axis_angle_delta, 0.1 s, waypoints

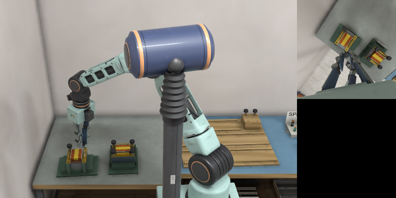R 384 442 166, 6 7 -100, 77 -63 0, 21. Base. Camera -963 244 1170, 85 -4 -52, -6 -100 -1

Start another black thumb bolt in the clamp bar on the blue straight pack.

position: -0.1 0.2 -1.1; rotation: 0.86 -0.11 -0.50 0.7; gripper: 1.2
base: 0.0 0.1 0.0
